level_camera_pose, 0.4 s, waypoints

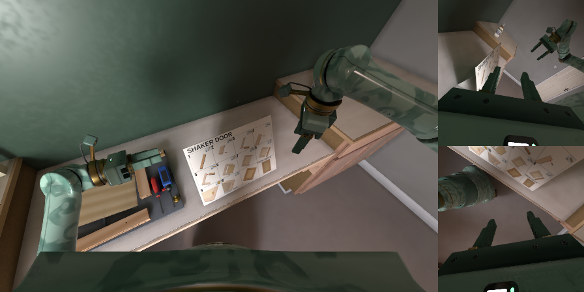R 229 370 303, -1 100 1, 34 0 94, 66. L -185 395 266, 88 12 47, 46 -49 -74, 44. Base. Head 0 53. Camera 1534, 0 80 60, 100 0 0
R557593326499600501534500594066 L454599317588512547546451426044 B500500500 E500500

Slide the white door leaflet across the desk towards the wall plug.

R557592326500600501534500594066 L453599316588512547546451426044 B494471451
